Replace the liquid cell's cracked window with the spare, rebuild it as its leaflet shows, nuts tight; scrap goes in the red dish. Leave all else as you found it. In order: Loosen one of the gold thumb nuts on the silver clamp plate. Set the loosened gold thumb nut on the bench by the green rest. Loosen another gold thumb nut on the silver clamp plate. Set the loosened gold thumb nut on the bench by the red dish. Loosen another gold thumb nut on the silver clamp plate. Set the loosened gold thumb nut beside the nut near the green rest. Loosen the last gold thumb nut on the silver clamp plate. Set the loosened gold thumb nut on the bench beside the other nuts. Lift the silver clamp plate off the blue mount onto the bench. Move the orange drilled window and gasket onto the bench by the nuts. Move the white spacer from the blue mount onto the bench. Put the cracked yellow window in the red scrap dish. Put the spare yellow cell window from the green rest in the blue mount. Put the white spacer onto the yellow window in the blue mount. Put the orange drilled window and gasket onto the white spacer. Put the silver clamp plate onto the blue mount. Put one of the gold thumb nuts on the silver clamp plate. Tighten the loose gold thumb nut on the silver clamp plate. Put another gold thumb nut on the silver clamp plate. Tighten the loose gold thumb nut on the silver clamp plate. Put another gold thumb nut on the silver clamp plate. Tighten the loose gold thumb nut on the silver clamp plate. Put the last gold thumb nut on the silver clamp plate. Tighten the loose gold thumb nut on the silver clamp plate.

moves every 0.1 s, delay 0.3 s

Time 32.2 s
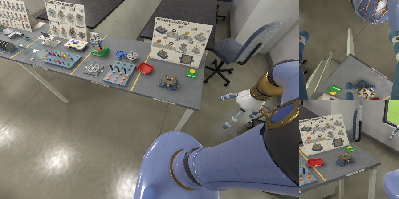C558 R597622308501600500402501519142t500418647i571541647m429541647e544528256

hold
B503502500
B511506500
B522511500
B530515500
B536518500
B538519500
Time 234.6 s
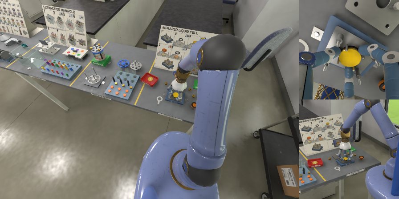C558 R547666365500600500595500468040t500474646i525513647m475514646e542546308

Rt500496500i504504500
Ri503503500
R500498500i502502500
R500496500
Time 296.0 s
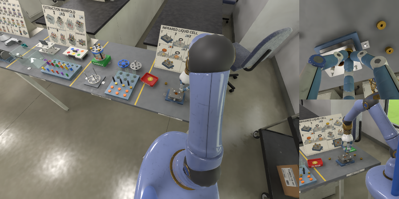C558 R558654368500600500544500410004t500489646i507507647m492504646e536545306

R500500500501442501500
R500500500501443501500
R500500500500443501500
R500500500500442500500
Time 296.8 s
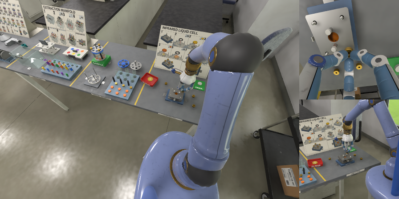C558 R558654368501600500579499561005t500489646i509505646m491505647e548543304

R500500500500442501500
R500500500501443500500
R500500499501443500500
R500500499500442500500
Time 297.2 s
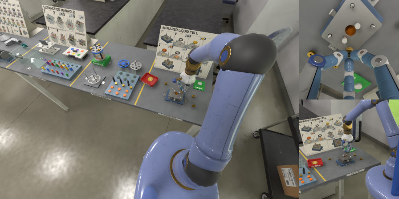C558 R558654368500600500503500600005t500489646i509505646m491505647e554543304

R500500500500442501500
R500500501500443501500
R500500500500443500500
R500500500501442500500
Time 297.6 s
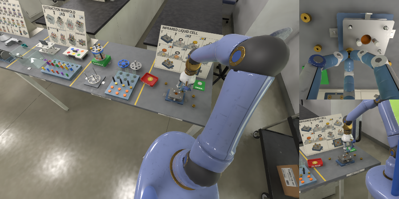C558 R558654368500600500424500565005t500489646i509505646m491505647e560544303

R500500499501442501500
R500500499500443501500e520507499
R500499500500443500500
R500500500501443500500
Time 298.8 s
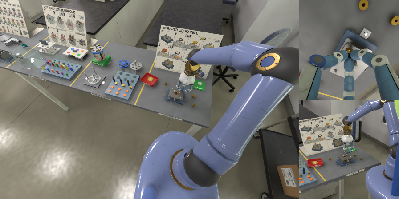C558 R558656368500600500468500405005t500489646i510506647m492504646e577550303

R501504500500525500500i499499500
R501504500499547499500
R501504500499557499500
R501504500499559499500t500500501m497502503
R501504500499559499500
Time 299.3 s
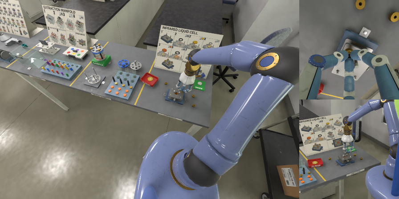C558 R558656368500600500454500411005t500489646i510506647m492505645e576549303

R501504500499559499500m496502503
R501505499499559500500m496502503
R501505499499560500500
R501505499499560499500
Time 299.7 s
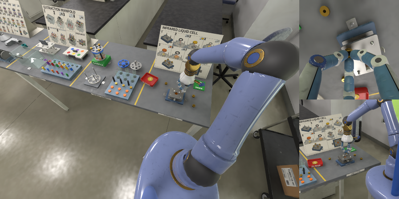C558 R558656369500600500402500478005t500490647i510505647m492505646e568546303

R501505499499559499500m495502504
R501505499499559500500t500499500
R501505499499560500500m495503504
R500505499499559500500i498499499m494503504
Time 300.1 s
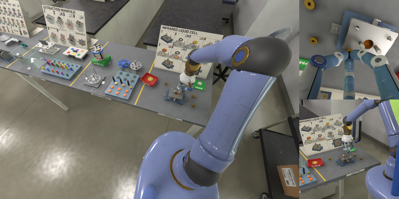C558 R558656369500600501421500562005t500490647i510505647m492505646e561544304

R500505499499559500500
R500505499499560500500m493503504
R500505500499560500500
R500505500499559500500m492503504
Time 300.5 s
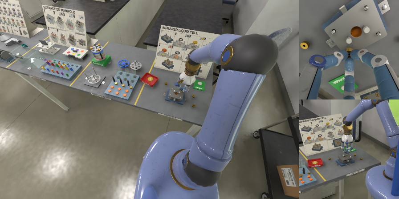C558 R558655369501600501498499600005t500489647i510505647m493505646e554543304

R500505500500559500500m492504504
R500505499500559500500i498500498
R499505499500559500500m491505504
R500505500500559500500
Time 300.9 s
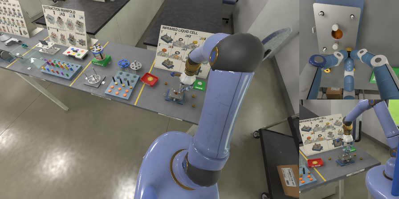C558 R558655369500600500576500564005t500489647i510505647m492504646e548544305

R500505500500560500500m491505505e489503504
R500505501500559500500m491505505
R500505501500559500500t500501500i498499500
R500505501500559499500i500500501m491506505
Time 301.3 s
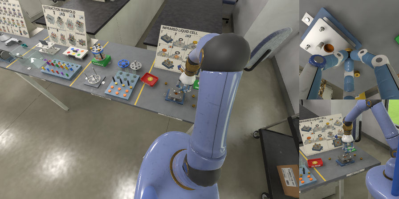C558 R558656368500600500598500482005t500489647i509505646m492504646e542544306

R500504501500555499500i501500501
R500500501500535500500m491505505
R500496501500509500500t500499500i502500501m491505505
R499496500500478500500
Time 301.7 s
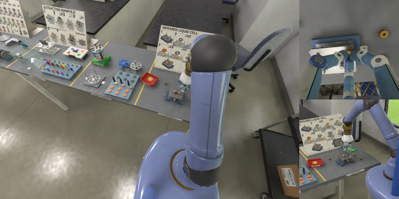C558 R558656368500600500548500412004t500490647i508505646m491505646e536545307

R499497500501454500500m501499499
R501499500501444500500m506496497
R501500500500442500500m507496496
R500499500500442501500
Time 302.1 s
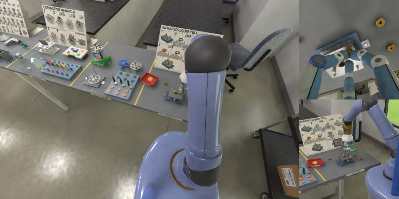C558 R558654368500600499535499406011t500489647i509505647m483510651e535545306

R500499500500442501500
R500500500500442501500
R500500500500441501500
R500500500500441501500
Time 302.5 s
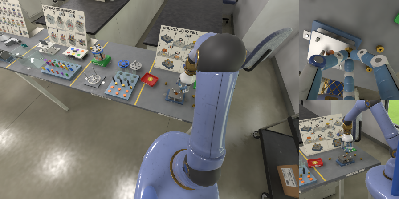C558 R558654368500600500594500467007t500489647i509505647m490506647e541544305

R500500500501442500500
R500500500501443500500
R500500499500446501500
R500506500500466501500
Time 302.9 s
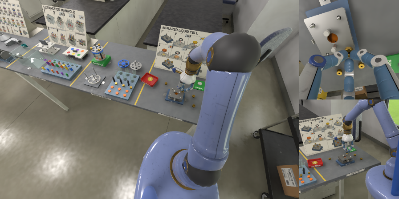C558 R558654368500600500584500554006t500489647i509505647m490506647e547543304

R500511500500493500500
R500508500500524500500
R501506499499548500500
R501506499499557500500
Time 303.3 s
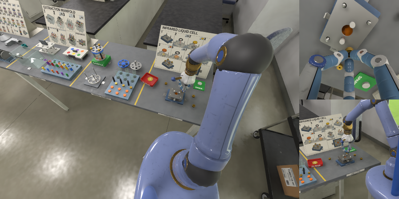C558 R558655368500600500527500596006t500489647i509505647m490506647e552543304

R501506499499559499500i502502502
R500506499499560499500
R500506500499560500500i502503503
R501506500499560500500
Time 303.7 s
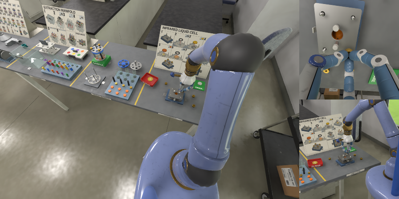C558 R558656369500600501575500566005t500489646i508504645m490506647e548544305

R500506500499560499500m501499500
R500506499499560499500i504504504m502500500
R500506499499560500500
R500506500499559500500i505504504
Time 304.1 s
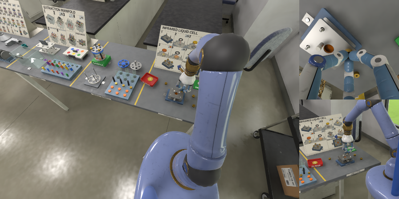C558 R558656369500600501599500483005t500489646i507504645m490505647e542544306

R500506500500556499500i505505504m503500499
R500506501500535499500i506505504
R500506501500513500500i506506504
Ri507507505m502497499
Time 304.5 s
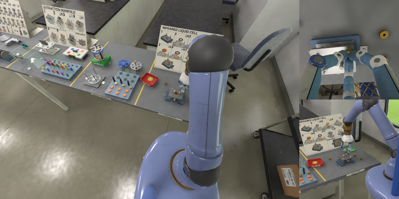C558 R558656368500600500549500413004t500490646i507503645m490506647e535546307

hold
R500505500499498500500t500497500i510509505m500497499
R500498500499488500500t500492500i517513504m494500499
R500492500500476500500t500491500i520515504m491502499
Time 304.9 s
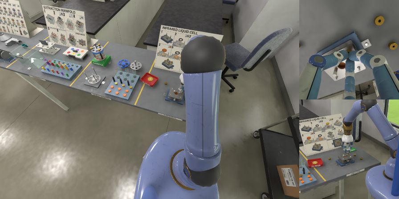C558 R558656369500600501520501402005t500489647i507503645m490508647e532546308

R500492500501462500500i513509501m492504500
R499496500500450501500i500499498
R500499500500445501500i495495498m499502501
R501500500500445501500i494495498
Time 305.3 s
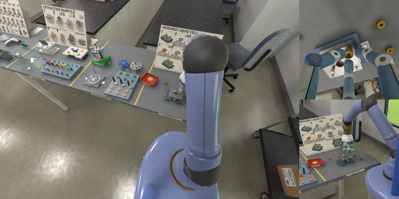C558 R558654368501600500538500408022t500483647i520513649m487507646e534545306

R500502499500446500500
R500505500500450500500i498498499
R500511500500469501500
R500515500
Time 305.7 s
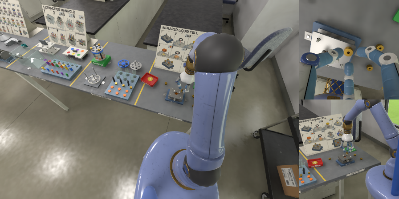C558 R558653368500600500593500464027t500480647i520512647m482510647e540544305

R500510500500499500500
R500503500
hold
hold
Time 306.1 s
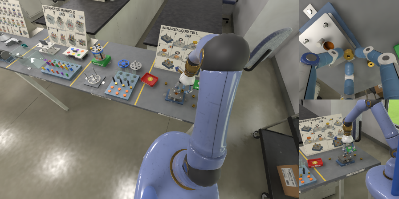C558 R558658368500600499599500511025t500480647i518510647m482510647e543545307

Rt500503500i498499500m503498500
Rt500505500i496498500m505497500
Rt500505500i496498500
Rt500505500i496498500m505497500
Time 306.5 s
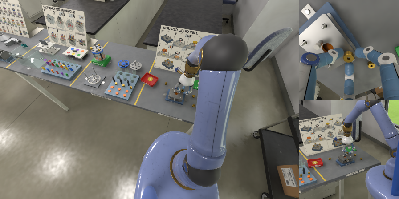C558 R558659368500600500599500511025t500480647i518510646m483510647e543545307

Rt500500499i496497500m505497500
Ri496497500m501499499
Rt500506497i495497497m507496496
Rt500515494i486492491m515491490
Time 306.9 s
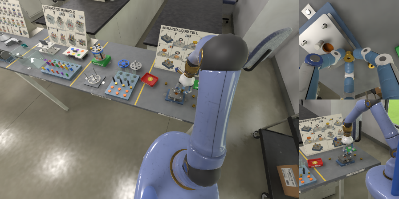C558 R558659368500600500599500511016t500484647i514508647m487508648e543545307

Rt500520491i480489486m521488486
Rt500515493i485491490m517489489
hold
Ri486490490
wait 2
R500499500500514500500
R500499500500528500500
R500499501500533500500
R500499501500533500500
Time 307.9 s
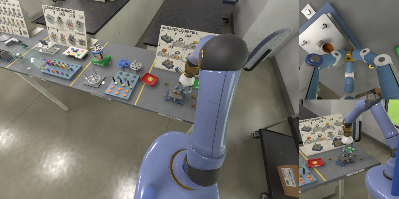C558 R558659368500600500599500511012t500485646i512508646m489507646e543545307

R501499501501533499500t500515493i484490490m516486489
R501499501501533499500t500517491i481489488m518484486
R501499501500533500500t500519490i479489486m520483485
R501499502500531500500t500520489i478489485m520482484
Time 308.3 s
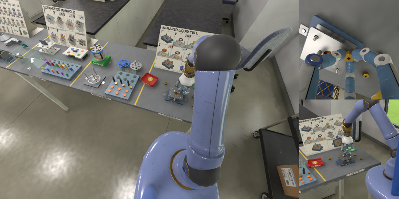C558 R558659368499600499594500465012t500485646i513507646m490508646e540546308

R501499502500519499500
Rm519480483
hold
hold
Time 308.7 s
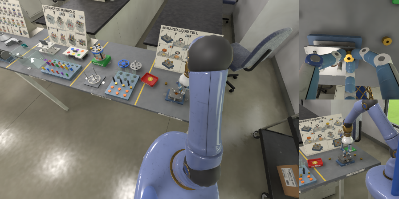C558 R558659368499600500566500425012t500485646i513506646m491509646e536546308

R500500500500500500500
Ri477490485m518479483
hold
Rm517478484
R500500500
hold
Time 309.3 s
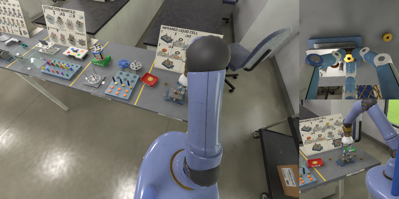C558 R558659368500600500562500422012t500485646i513506646m491509646e535547308

hold
hold
Rt500514493i483493490m513484489
Rt500504498i495498498m504495498
Rt500499500i501500500m499500500
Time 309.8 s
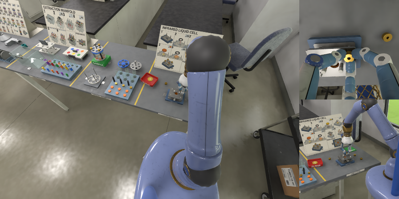C558 R558659368500600500562500422012t500485646i513506646m491508646e535547308

Rt500499500i501501500m499500500
Rt500498500i501501500m498500500
Rt500498500i501501500m498500500
Rt500496499i503502499m496501499
hold
Rt500498500i501501500m497501500
